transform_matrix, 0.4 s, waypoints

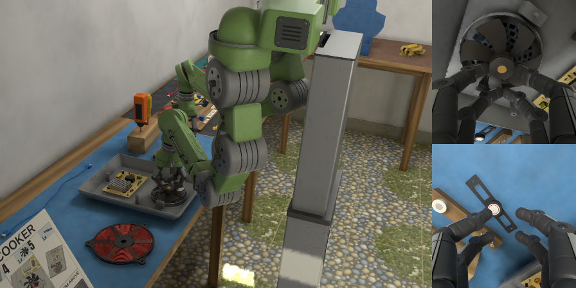R 425 -361 95, 1 0 -100, -71 70 0, 30, tips 18 -22 146, 18 23 147, -18 23 147, -18 -23 147. L 371 -85 51, 13 -14 -98, 88 48 4, 29, tips 18 19 147, 18 -26 147, -18 -7 146, -18 5 147. Base. Camera -193 1188 925, 27 -85 -46, -94 -33 6
right matrix: -0.700 -0.714 0.007 0.425 -0.714 0.700 0.005 -0.361 -0.008 -0.001 -1.000 0.095; gripper: 0.030; thumb: 0.018 -0.022 0.146; index: 0.018 0.023 0.147; middle: -0.018 0.023 0.147; ring: -0.018 -0.023 0.147
left matrix: -0.466 0.876 0.126 0.371 0.865 0.481 -0.143 -0.085 -0.186 0.043 -0.982 0.051; gripper: 0.029; thumb: 0.018 0.019 0.147; index: 0.018 -0.026 0.147; middle: -0.018 -0.007 0.146; ring: -0.018 0.005 0.147
base: 0.000 0.000 0.000

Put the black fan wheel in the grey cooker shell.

right thumb: 0.018 -0.023 0.146; ring: -0.018 -0.023 0.146
left matrix: -0.468 0.876 0.116 0.371 0.864 0.481 -0.149 -0.086 -0.186 0.030 -0.982 0.040; gripper: 0.014; thumb: 0.018 0.015 0.145; index: 0.016 -0.020 0.146; middle: -0.018 0.001 0.143; ring: -0.018 -0.003 0.143
